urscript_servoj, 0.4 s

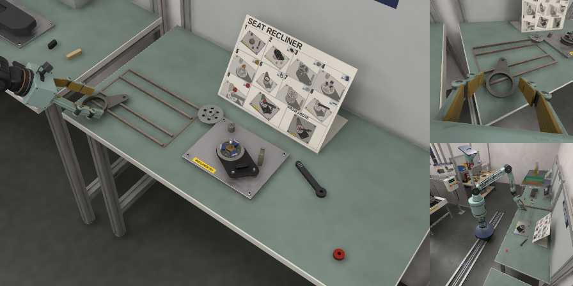R joints -10 61 109 -104 46 -12, 869 -96 921, 41 -64 -65, -85 -53 0, 107. Torso joints 294. Base. Camera -339 -709 2242, 63 10 -77, 16 -99 0
servoj([-0.1712, 1.0655, 1.9104, -1.8199, 0.8103, -0.2141])
rq_move(100)
set_torso([0.294])
set_base([0.000, 0.000, 0.0000])

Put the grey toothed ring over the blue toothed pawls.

servoj([-0.1720, 1.0650, 1.9110, -1.8193, 0.8106, -0.2136])
rq_move(148)
set_base([0.000, 0.000, -0.0002])
